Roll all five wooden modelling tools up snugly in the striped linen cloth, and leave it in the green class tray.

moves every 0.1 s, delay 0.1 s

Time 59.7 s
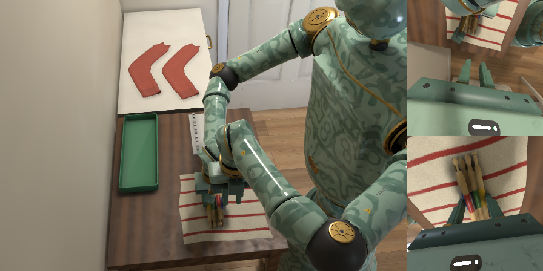C545 R507749425500600500400500493047e515685497 L517704394500600500600499507020e552644332

R501499500500500500505
hold
R500500500
hold
hold
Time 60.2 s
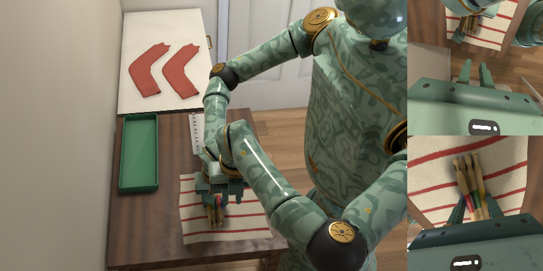C545 R507749425500600500400500493047e515685497 L517704394500600500600499507020e552644332

hold
hold
hold
hold
hold
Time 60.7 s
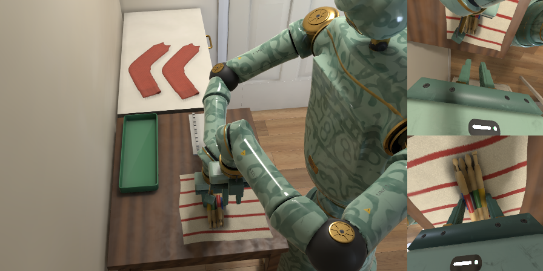C545 R507749425500600500400500493047e515685497 L517704394500600500600499507020e552644332

hold
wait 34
R501500501500500500490
hold
R500500500
hold
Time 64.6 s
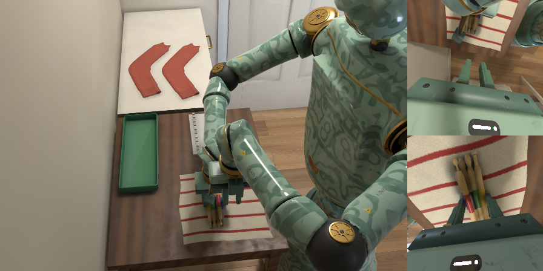C545 R507749425500600500400500493046e515685497 L517704394500600500600500507020e552644332

hold
hold
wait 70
R501500500500500500510
R501500500500500500508
R500499500
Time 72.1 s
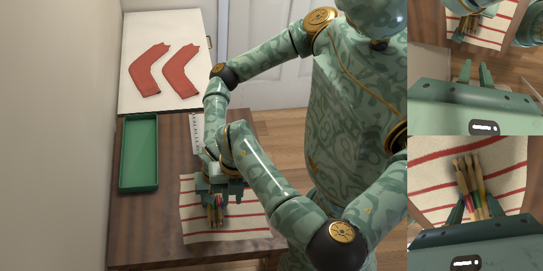C545 R507749425500600500400500493057e515685497 L517704394500600500600499507020e552644332

hold
R500496500
R500486500
R498479500500500500460
R490484500500500500460
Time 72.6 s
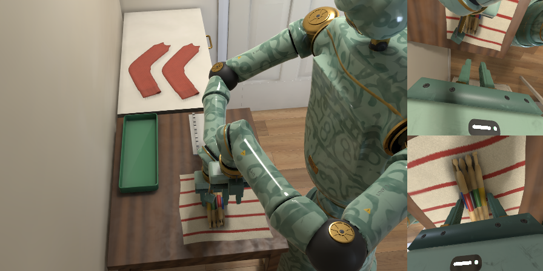C545 R507746425500600500400500493054e514684497 L517704394501600500600499507020e552644332

R486493499500500500475
R490498499
R497501500
R501508500
R501513500
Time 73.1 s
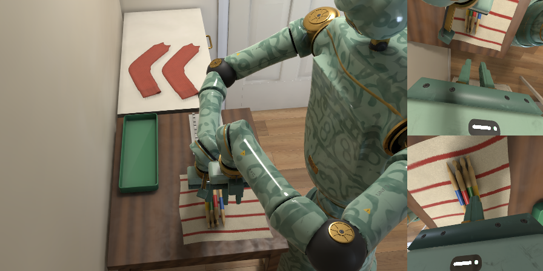C545 R502742424500600500400500493000e513681496 L517704394501600500600499508020e552644332

R498510500
R496505500
R494502500
R493500500
R491500500
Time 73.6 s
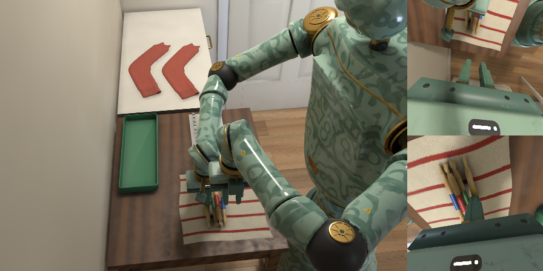C545 R501746424500600500400500493000e514683496 L517704394500600500600500507020e552644332

R492500499
hold
R500497500
R501488500
R502480500500500500522
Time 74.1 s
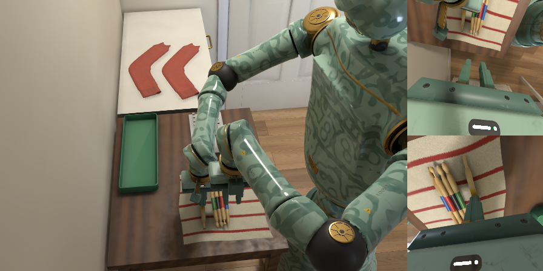C545 R498746424500600500400500493000e514683495 L517704394500600500600499507020e552644332

R502478500
R503481500
R501489501
hold
hold
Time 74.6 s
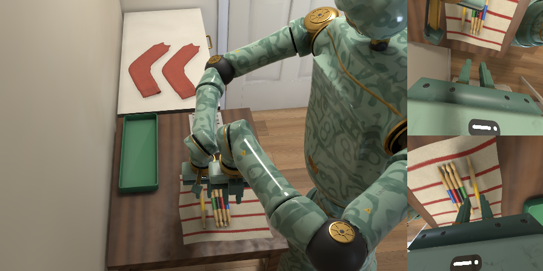C545 R499737424500600500400500493022e512678496 L517704394500600500600499507020e552644332

hold
hold
hold
R500511500
R498521500e507516497
R498521500
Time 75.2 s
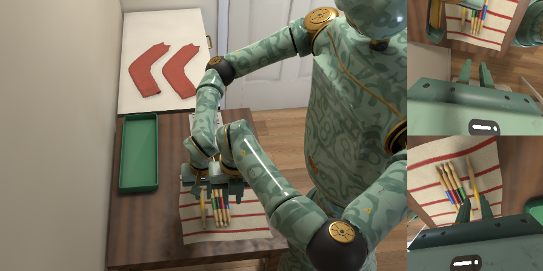C545 R498740424500600500400500493022e512678496 L517704394500600500600500508020e552644332

R499516500
R500512500
R501509500
R500507500
R500507500
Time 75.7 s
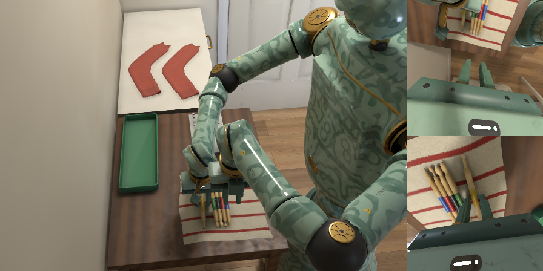C545 R498748424501600500400501493022e515684495 L517704394500600500600500507020e552644332

hold
R501501500
hold
hold
R501500501500500500486
hold
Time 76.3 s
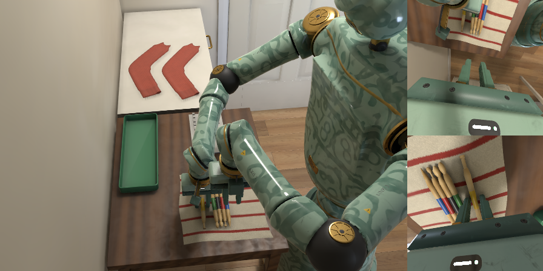C545 R498749424500600500400500493022e515685494 L517704394500600500600499507020e552644332

hold
hold
R500500500500500500496
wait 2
R500491500
R502480500
R510473500
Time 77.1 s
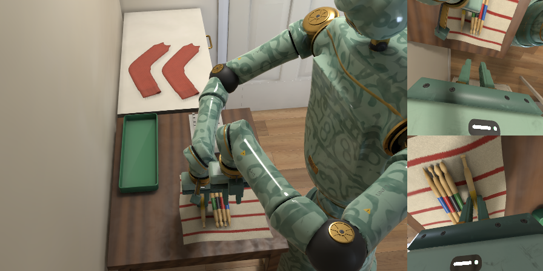C545 R498748424500600500400500493011e515685495 L517704394501600500600499507020e552644332

R518473501
R521487502
R519504502
R512512501
R505512500
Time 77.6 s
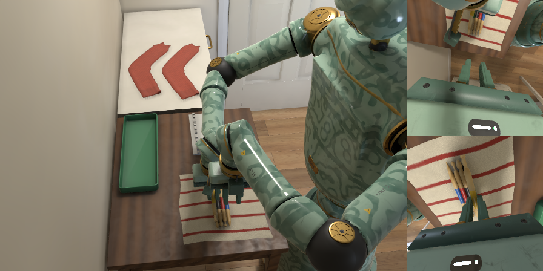C545 R506741425500600500400500493011e513681497 L517704394501600500600499508020e552644332

R501507500
R500502500500500500510
R500500500500500500504
hold
hold
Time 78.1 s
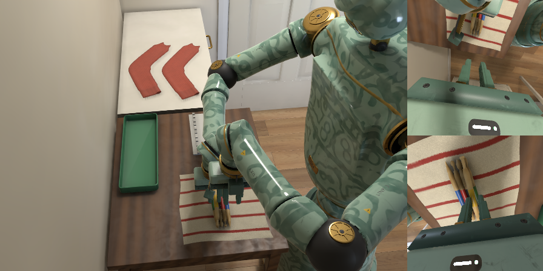C545 R507744425500600500400500493015e514683497 L517704394500600500600499507020e552644332

hold
hold
R504496500500500500507
R507493501500500500540
R505495501500500500540
R501498500500500500519
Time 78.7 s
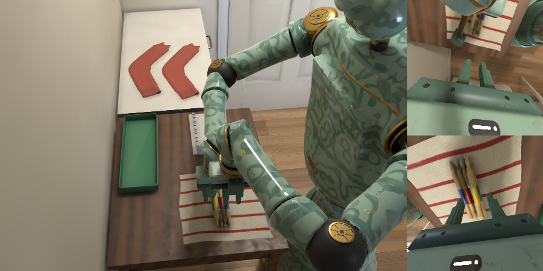C545 R509742425500600500400500492060e514682498 L517704394500600500600499507020e552644332

R500499500
R500501500
R501509500
R501516500
R501515500
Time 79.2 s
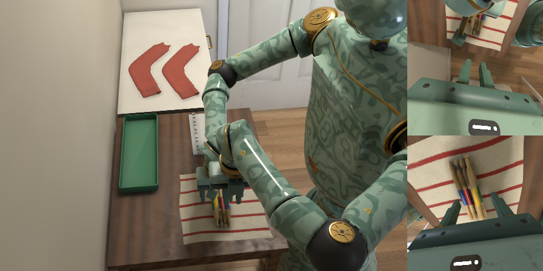C545 R509744425500600500400500493070e514683497 L517704394500600500600500507020e552644332

R500511501
hold
hold
hold
R500500500500500500486
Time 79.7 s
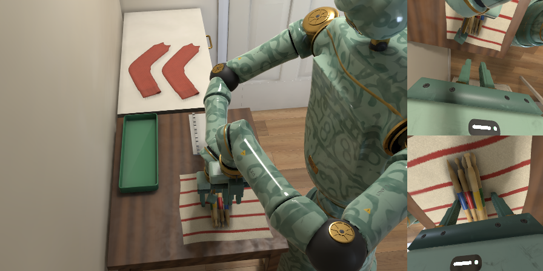C545 R509748425500600500400500493070e515686497 L517704394500600500600499507020e552644332

hold
hold
hold
R501500500500500501493
hold
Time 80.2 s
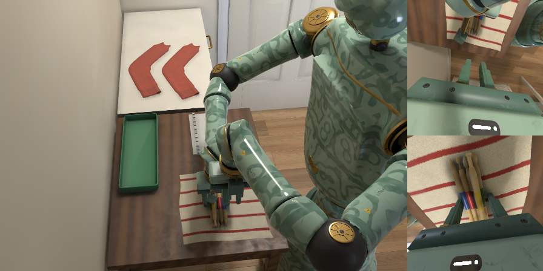C545 R508749425500600500400500493049e515686497 L517704394500600500600499507020e552644332

R501500500500500500500
hold
R500500500500500500493
hold
hold
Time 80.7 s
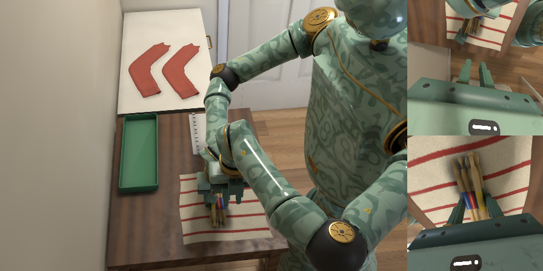C545 R509749425500600500400500493047e516686497 L517704394500600500600499507020e552644332

hold
hold
R500499500500500500505
hold
hold
R501500500
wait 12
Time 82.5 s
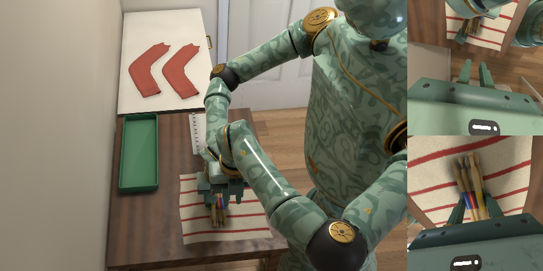C545 R509749425500600500400500493047e516686497 L517704394500600500600499507020e552644332

hold
hold
hold
hold
hold
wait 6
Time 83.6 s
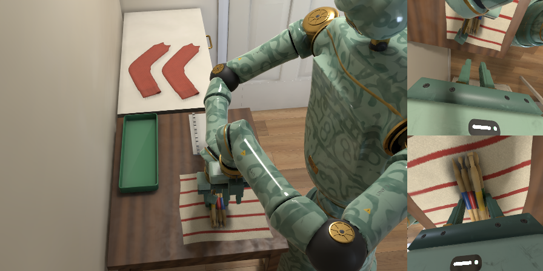C545 R509749425500600500400500493047e516686497 L517704394500600500600499507020e552644332

hold
hold
hold
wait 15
R500500500500500500490
hold
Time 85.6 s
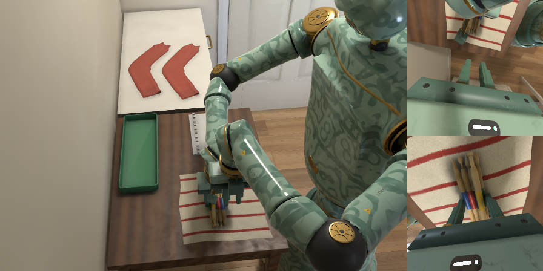C545 R509749425500600500400500493047e516686497 L517704394500600500600499507020e552644332

hold
hold
hold
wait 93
R500499501500500500510
R500499501500500500506
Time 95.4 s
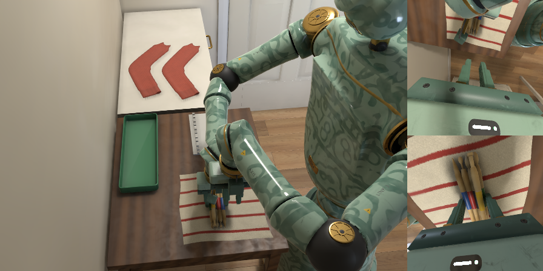C545 R509749425500600500400500493046e516686497 L517704394500600500600499507020e552644332

hold
R501500500
hold
hold
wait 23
R500492500
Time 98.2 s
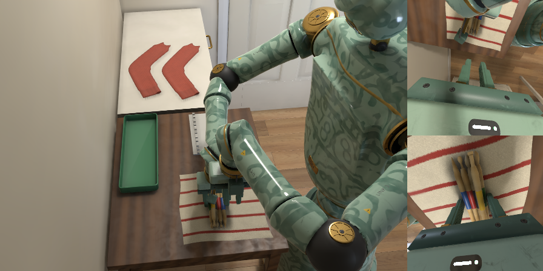C545 R509749425500600500400500493052e516686497 L517704394500600500600499507020e552644332

R500484500
R501481499
R501484500500500500495
R503490500
R505496500500500500464
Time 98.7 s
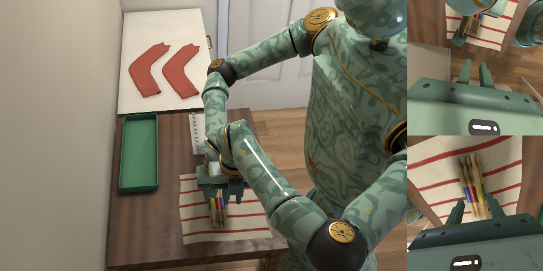C545 R509742425500600500400500493051e513682498 L517704394500600500600499507020e552644332

R508499501
R510501501500500500482
R509503501
R506505500
R503506500
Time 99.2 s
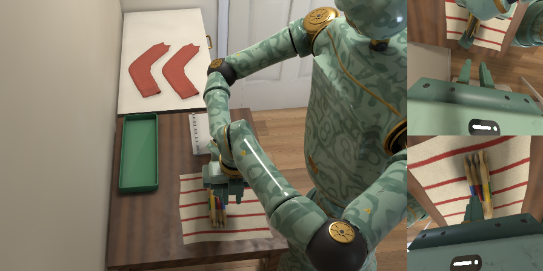C545 R513742425500600500400500493000e513682498 L517704394500600500600499507020e552644332

R501508500
R501507500
R501506500
R500505500
R500503500
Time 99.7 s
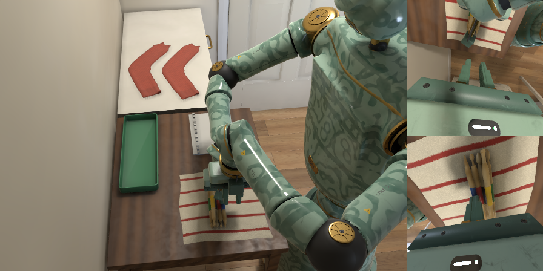C545 R513746425500600500400500493000e515684498 L517704394500600500600499507020e552644332

R503501501
R507500501
R508500501
R508500501
R508500501
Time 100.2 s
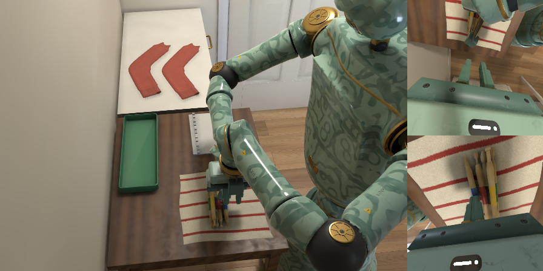C545 R516746425500600500400500493000e515685498 L517704394500600500600499507020e552644332

R507500501
R505500500
R502499500
R500493500
R499486500500500500522
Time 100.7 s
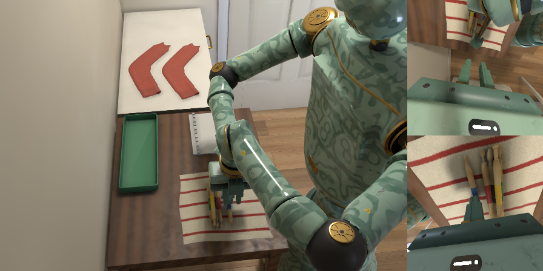C545 R518746426500600500400500493000e515685498 L517704394501600500600499507020e552644332

R498480500
R498479500
R498487500
hold
R500499500
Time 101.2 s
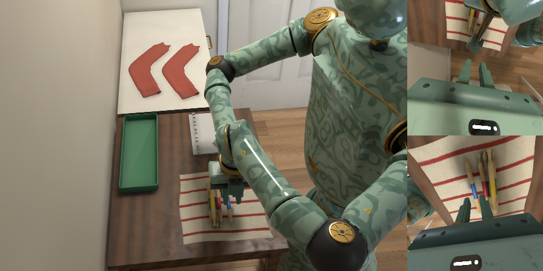C545 R517738426500600500400500493022e512680499 L517704394500600500600500507020e552644332

hold
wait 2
R501510500e505510500
R502520500
R502521501
R501516500
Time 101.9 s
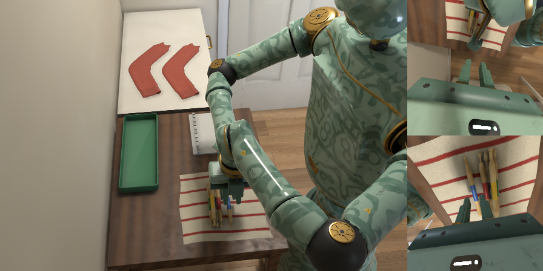C545 R517742426500600500400500493022e514683498 L517704394500600500600500508020e552644332

R501513500
R501512500
R500507500
hold
R501500500500500500497
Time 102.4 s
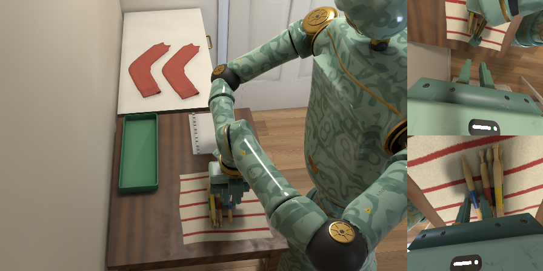C545 R517749425500600500400500493022e516687498 L517704394500600500600499507020e552644332

R501500500500500500486
hold
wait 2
R500500501500500500497
R500500501500500500504
hold
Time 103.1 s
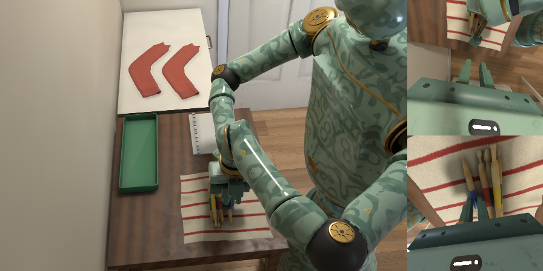C545 R517749426500600500400500493011e516687498 L517704394500600500600499507020e552644332

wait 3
R501488500
R498477500
R486478499
R476488498
R479499498
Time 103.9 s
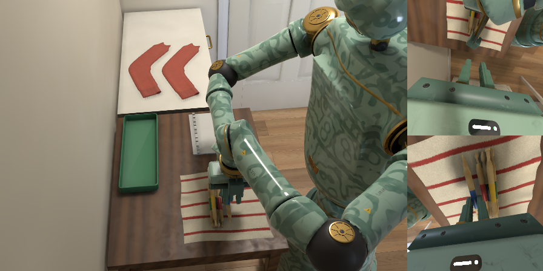C545 R515743425500600500400500493011e514683498 L517704394500600500600500507020e552644332

R488505499
R496505500
R499502500500500500510
R500500500500500500504
hold
